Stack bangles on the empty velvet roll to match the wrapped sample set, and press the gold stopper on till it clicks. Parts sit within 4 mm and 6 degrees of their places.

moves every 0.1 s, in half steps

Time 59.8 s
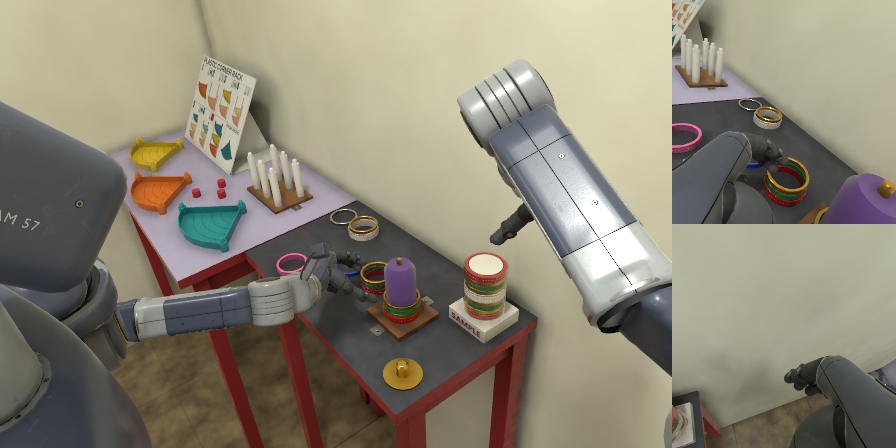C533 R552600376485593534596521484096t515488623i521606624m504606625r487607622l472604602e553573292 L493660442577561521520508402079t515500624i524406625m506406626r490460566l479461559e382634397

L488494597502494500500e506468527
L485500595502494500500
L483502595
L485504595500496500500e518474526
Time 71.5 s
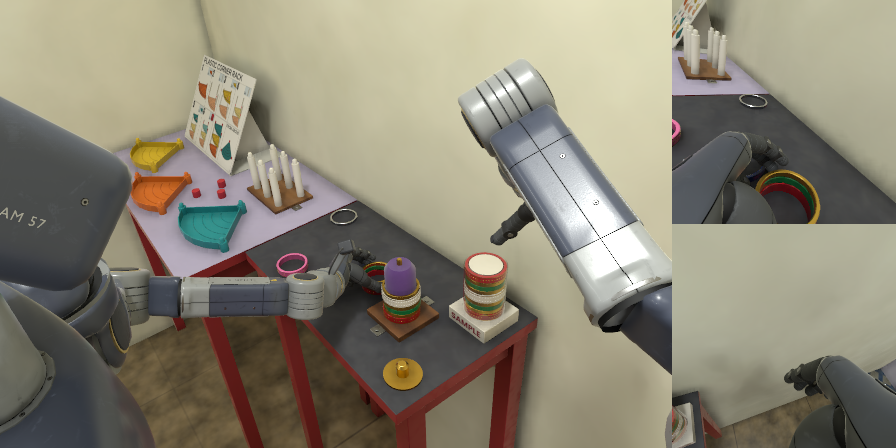C533 R552600376485593534596521484096t515488623i521606624m504606625r487607622l472604602e553573292 L500672458574561529530508405079t515501624i524406625m506406625r490459566l479461559e395630407

Li500506500m500505500
Lt500494500i500506500m500505500
Lt500496500i500502500m500502500
Lt500492500i500504500m500504499r500500499l500499499
Lt499499500i500501500m500502500r500501500l500499500
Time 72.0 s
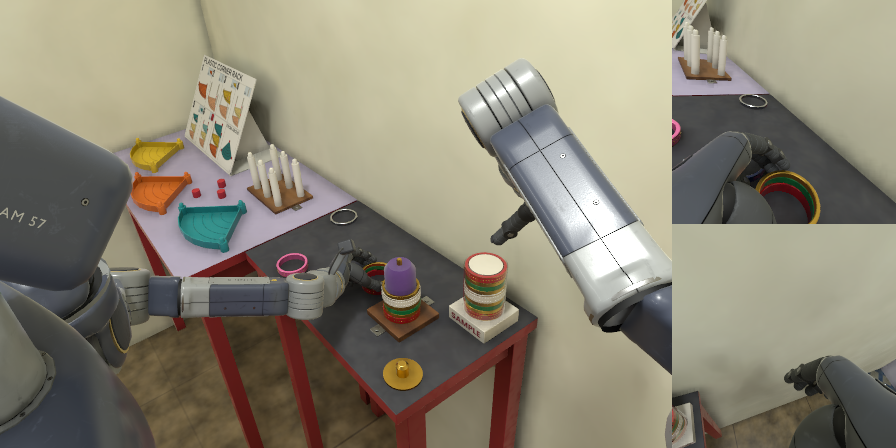C533 R552600376485593534596521484096t515488623i521606624m504606625r487607622l472604602e553573292 L500672458574561529531508405066t515493624i524413625m506412625r490459565l479461559e395630407

hold
Ll500500501
hold
Lm500502500
Lt500498500
L500500498t500498501
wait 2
Lt500499500i500501500
Lt500495500i500503500m500503500l501500499
Lt500490499i500506500m500505499r500500497l501500497
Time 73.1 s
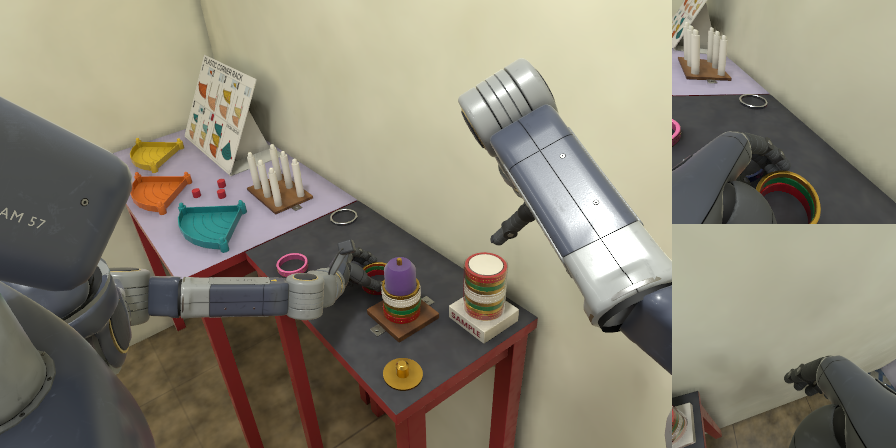C533 R552600376485593534596521484096t515488623i521606624m504606625r487607622l472604602e553573292 L500672458574561529531508405065t515494625i524414625m506413625r490460566l479461559e395630407

L500496498t500488499i499506500m500506499
L500490498r500500497
L500474498500502500500t501492500m500505500r500500497l500500498
L498454498t500496500i500501500m500505500l500500498e494472515
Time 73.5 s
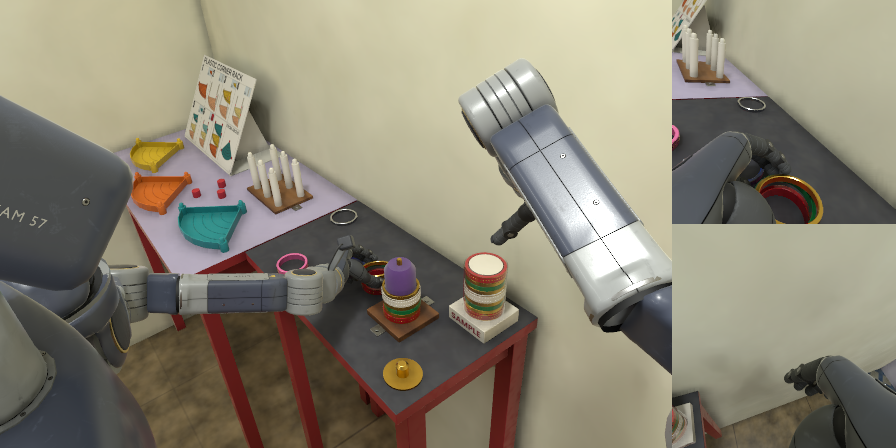C533 R553600376485593534596521484096t515488623i521606624m504606625r487607622l472604602e553573292 L500669458574561528530508405061t515491624i523418625m506412625r491460562l479460556e394629407

L499434496500502500500t500498500i500499500m500504500r500500497l500500498e493460519
L503414490500506500500t500499500i501498500r499499499l500499498e491450521
L504404485500508500500t500499500m500503500r499498500l500499499e491444521
L507402479500508500500t500501500i500498500m500502500r500499501l500500501e495442521
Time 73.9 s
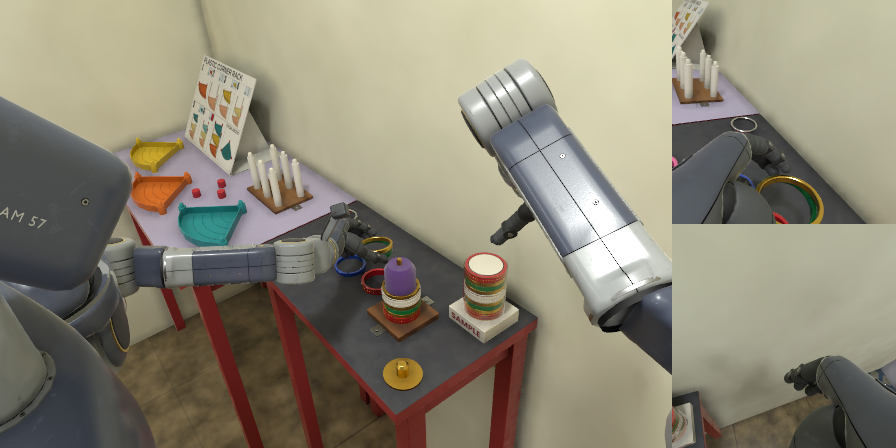C533 R552600376485593534596521484096t515488623i521606624m504606625r487607622l472604602e553573292 L500650456575561525526508404064t515493624i524417625m506412625r490459560l478460554e392618411

L513410466500508500500r500500503l500501503e503448520
L523426446500508500500r500500503e515460518
L530450429500508500500r500500503l501500502e526480514
L535478418502508500500e536500511
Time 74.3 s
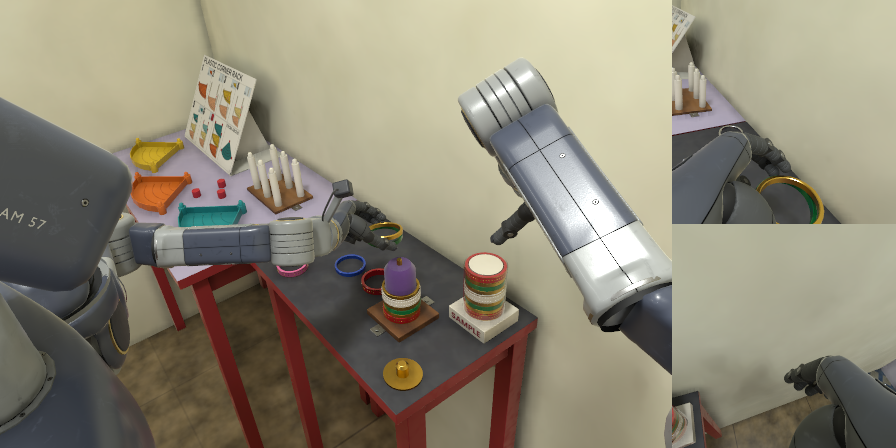C533 R552600376485593534596521484096t515488623i521606624m504606625r487607622l472604602e553573292 L506637444576561521520508402065t515494624i523416625m506413625r490459564l479460557e394610415

L531496423502508500500l500500501e537512507
L524502440500506500500e533510505
L515500464
L506500483
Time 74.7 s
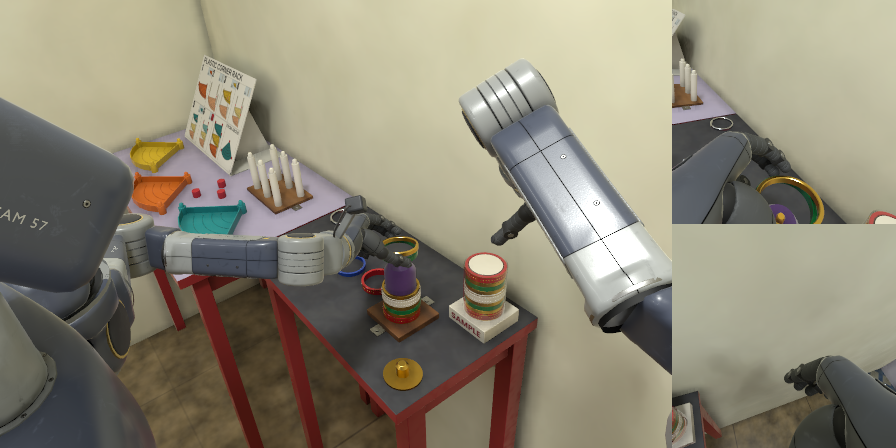C533 R553600376485593534596521484096t515488623i521606624m504606625r487607622l472604602e553573292 L510637433577561519517508402065t515495624i523416625m506413625r490459564l478460558e400612416

hold
hold
L489496522500502500500
L479492549e463486495
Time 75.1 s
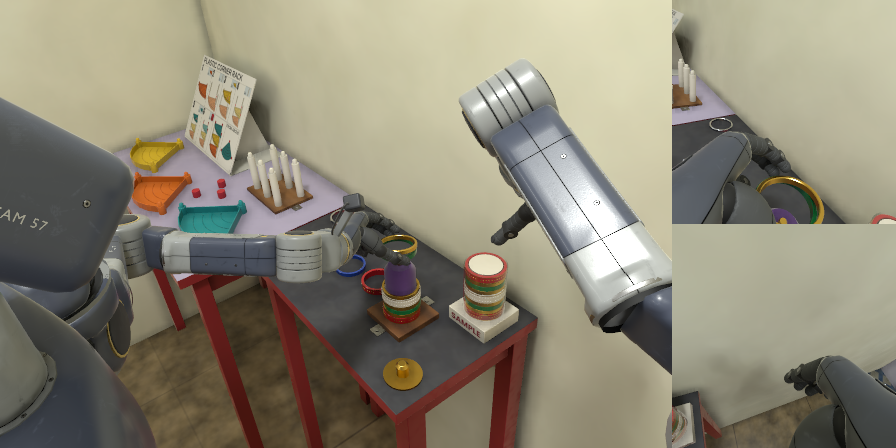C533 R553600376485593534596521484096t515488623i521606624m504606625r487607622l472604602e553573292 L509637436577561518516508402065t515495624i523416625m506413625r490459564l478460558e399612416

L468496573500504500500e454476492
L464506584502504500500e450482489
L465536578502504502500e462504485
L472564561502504502500e475526483
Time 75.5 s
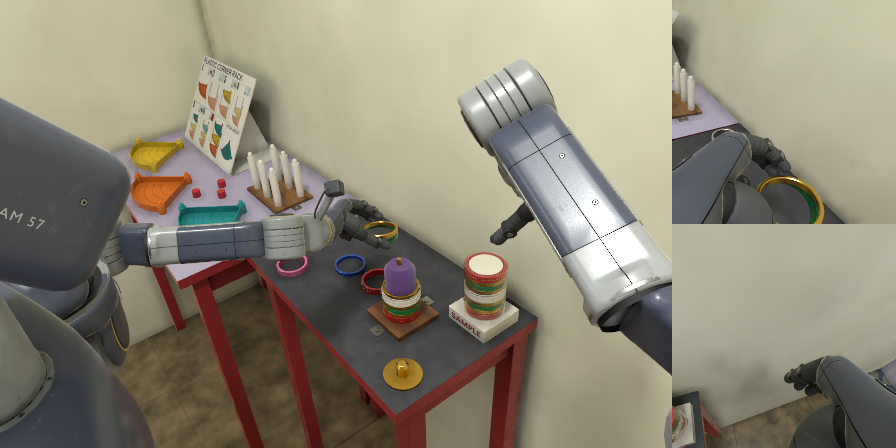C533 R552600376485593534596521484096t515488623i521606624m504606625r487607622l472604602e553573292 L502642453577562516513509401065t515495624i523416625m506413625r490459564l478460558e389609413

L483586537500504500500e489548481
L491598520500504500500e499562478
L495596509502504502500e505564477
L495586505e509558477
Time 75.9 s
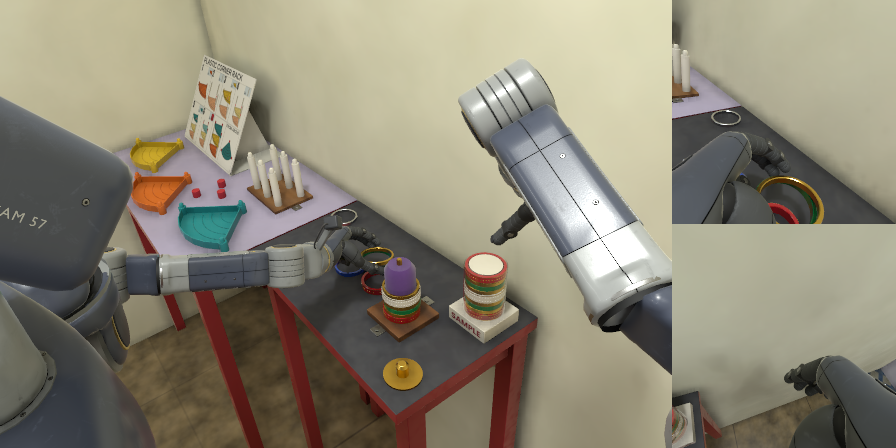C533 R552600376485593534596521484096t515488623i521606624m504606625r487607622l472604602e553573292 L500663458577562514510510401065t515495624i523416625m506413625r490459564l478460558e388621409

L496564503e509546480
L498538500500500500500e508530487
L500520498e505516493
L500510498m500501500e504508497
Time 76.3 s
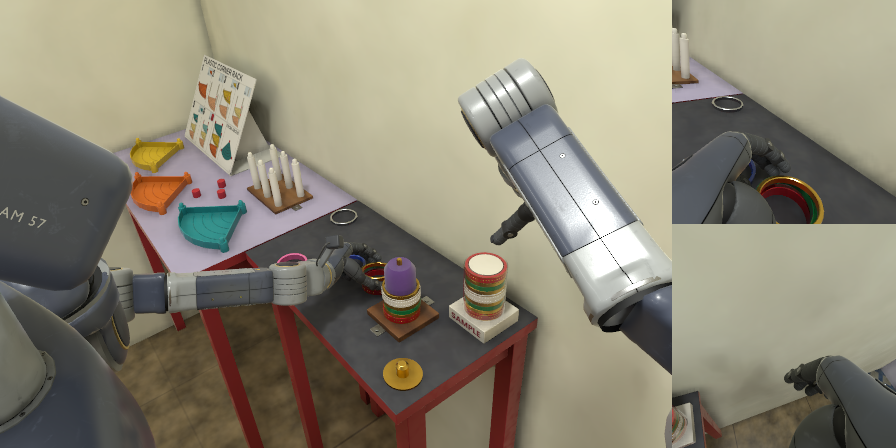C533 R552600376485593534596521484096t515488623i521606624m504606625r487607622l472604602e553573292 L500671458577562514510510401065t515495624i523416625m506413625r490459564l478460558e389628405

L500504498e504504499
L499500496t500501500i500499500m500499500e504502501
Lt500503500i500497500m500498500e502500502
Lt500504500i500496500m500496500
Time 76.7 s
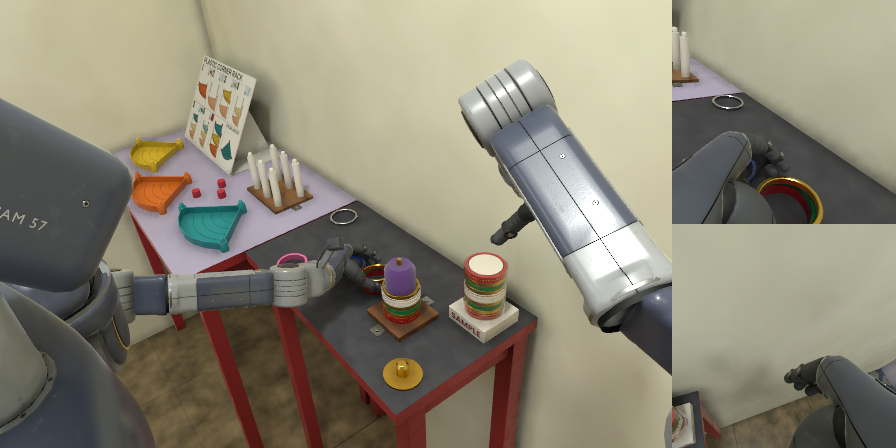C533 R552600376485593534596521484096t515488623i521606624m504606625r487607622l472604602e553573292 L500672458577562514510510401069t515496624i523414625m506411625r490459564l478460558e389629405

L500498498t500505500i500495500m500495500
Lt500505500i500493500m500495500r500500501l500500501
Lt500503500m500497500
Lt500501500r500500501
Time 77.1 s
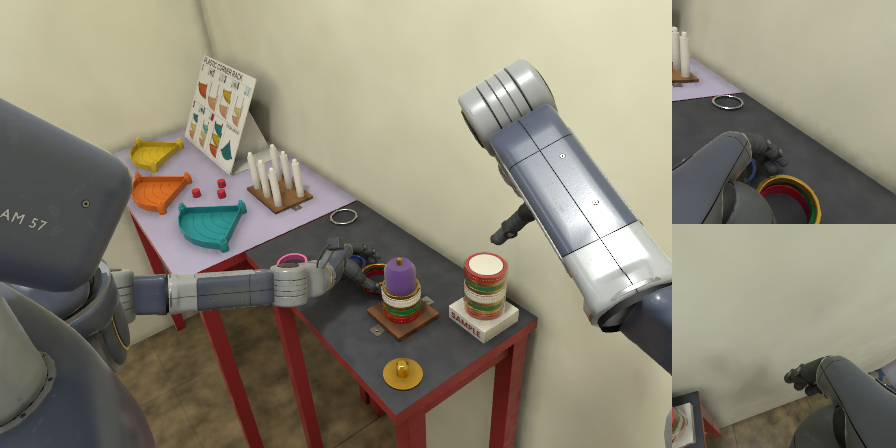C533 R552600376485593534596521484096t515488623i521606624m504606625r487607622l472604602e553573292 L500672458577562514510510401080t515502624i523407625m506406626r490459565l478460559e389629405

L500494498t500499500r500500501
L500476498501500504500l501500501
L500456498499500510500
L502456500495500521500e519412548
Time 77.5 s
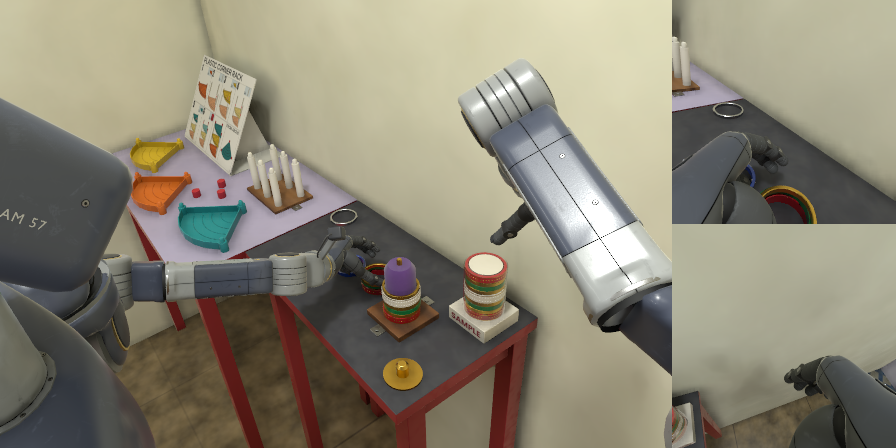C533 R552600376485593534596521484096t515488623i521606624m504606625r487607622l472604602e553573292 L500666458574566513509509401080t515501624i523406625m506406626r490459566l479461560e389623408

L504466501492498529500e538390555
L503474508491498536500e553396547
L504482512491500538500e557410534
L503492518491500538500e558426524
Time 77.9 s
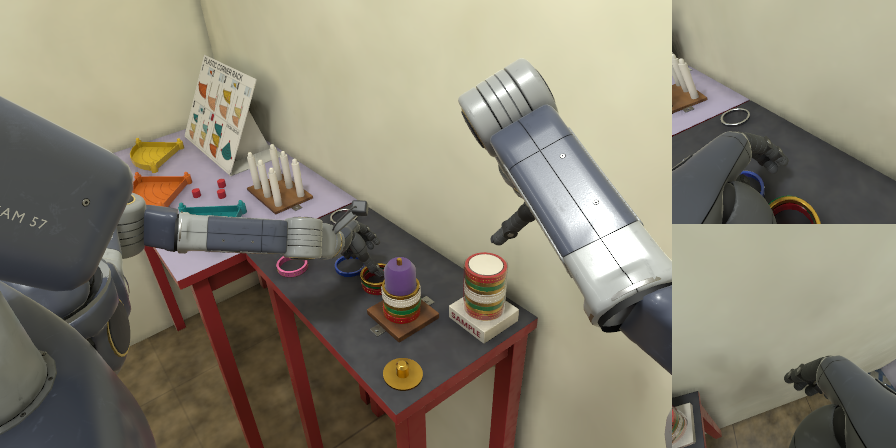C533 R553600376485593534596521484096t515488623i521606624m504606625r487607622l472604602e553573292 L500662461554584509508505400080t515501624i523406625m506406626r490459566l479461560e398602418

L503500520493498535500e565444517
L503508520493498535500e570460512
L502514516493500535500e568472508
L503514510494500527500
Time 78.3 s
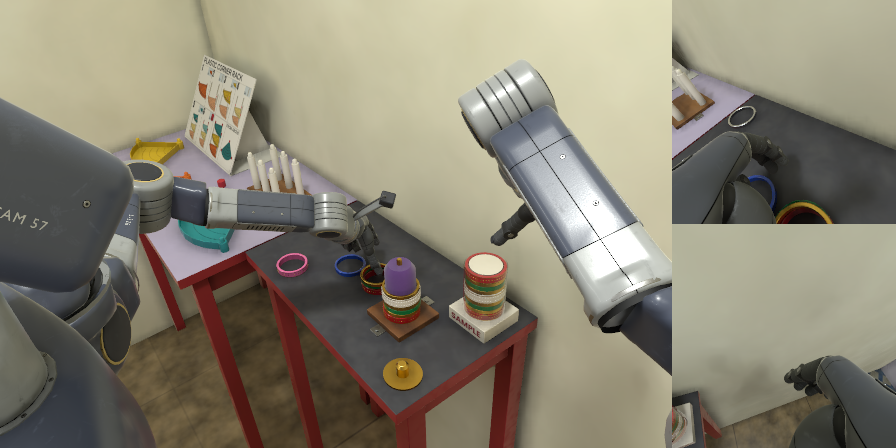C533 R553600376485593534596521484096t515488623i521606624m504606625r487607622l472604602e553574292 L500665465531595504508501400080t515501624i523406625m506406626r490459566l479461560e411592420

L503508506495498519500
L500504502497500510500
L498498500501500504500
L498498498
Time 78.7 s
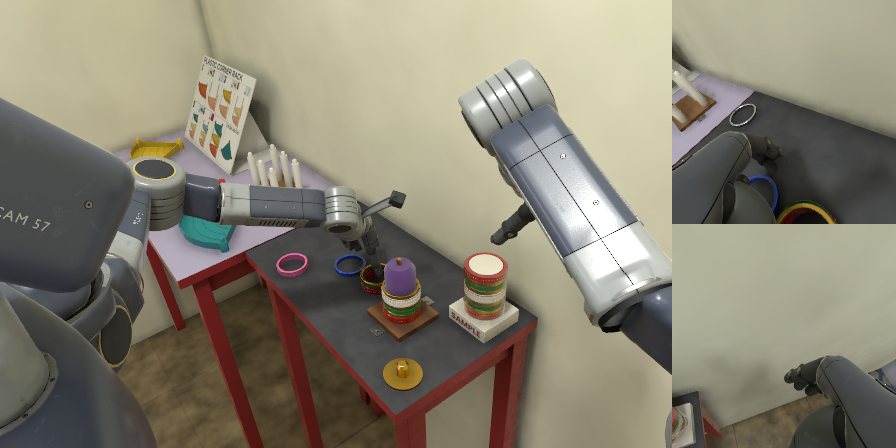C533 R552600376485593534596521484096t515488623i521606624m504606625r487607622l472604602e553573292 L500666466524597502508500400080t515501624i523406625m506406626r490459566l479461560e416592420

L500498498500500500500
hold
hold
L499498496
Lt500501500i499498500m500506499
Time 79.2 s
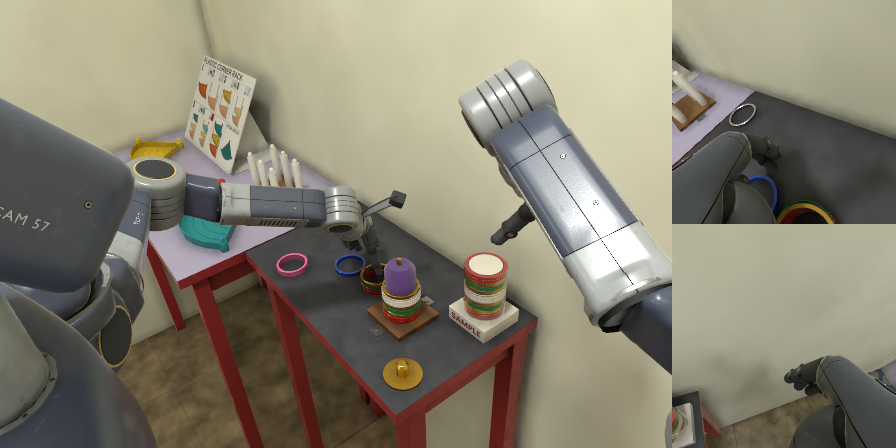C533 R552600376485593534596521484096t515488623i521606624m504606625r487607622l472604602e553573292 L500667466524597502508500400080t515501624i523406625m506406625r490459566l479461560e416592420

Lt500505500i496494500m499523492
Lt500509499i494491499m499544471
Lt500510499i493491499m500540457
Lm501522462
